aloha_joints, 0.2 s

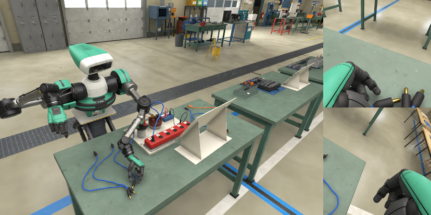R joints 117 80 -76 118 81 -90 45, 466 -324 320, 1 1 -100, 99 -14 1, 16, tips 15 25 124, 16 68 125, 6 44 74, -10 40 66, -21 39 60. L joints 82 6 -95 66 25 -61 140, 680 -78 23, 43 -49 -76, -73 -68 3, 15, tips 15 -26 124, 15 -68 125, 6 -44 74, -10 -41 66, -21 -39 60. Torso joints 215. Base. Camera 1362 -487 917, -67 57 -48, 63 77 4
[1.439, 0.103, -1.660, 1.144, 0.428, -1.064, 2.437, 0.16, 0.015, -0.026, 0.124, 0.015, -0.068, 0.125, 0.006, -0.044, 0.074, -0.010, -0.041, 0.066, -0.021, -0.039, 0.060, 2.040, 1.401, -1.318, 2.068, 1.422, -1.570, 0.779, 0.16, 0.015, 0.025, 0.124, 0.016, 0.068, 0.125, 0.006, 0.044, 0.074, -0.010, 0.040, 0.066, -0.021, 0.039, 0.060, 0.215, 0.000, 0.000, 0.000]

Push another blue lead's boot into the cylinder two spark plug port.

[1.429, 0.097, -1.663, 1.131, 0.418, -1.055, 2.441, 0.16, 0.015, -0.026, 0.124, 0.015, -0.068, 0.125, 0.006, -0.044, 0.074, -0.010, -0.041, 0.066, -0.021, -0.039, 0.060, 2.040, 1.401, -1.318, 2.068, 1.422, -1.570, 0.779, 0.16, 0.015, 0.026, 0.124, 0.015, 0.068, 0.125, 0.006, 0.044, 0.074, -0.010, 0.040, 0.066, -0.021, 0.039, 0.060, 0.215, 0.000, 0.000, 0.000]
